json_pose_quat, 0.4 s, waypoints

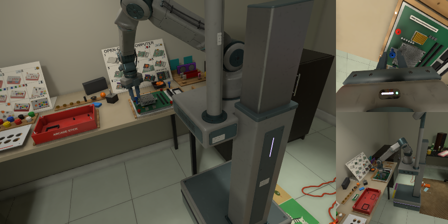R 373 371 80, 0 0 -100, 44 -90 0, 27. Base. Camera -582 492 544, 81 -25 -52, -35 -93 -11
{"arm": {"position": [0.373, 0.371, 0.080], "rotation": [0.001, 0.974, 0.225, 0.000], "gripper": 0.027}, "base": [0.000, 0.000, 0.000]}

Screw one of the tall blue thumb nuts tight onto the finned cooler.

{"arm": {"position": [0.372, 0.369, 0.082], "rotation": [-0.001, 0.790, 0.613, 0.001]}, "base": [0.000, 0.000, -0.001]}
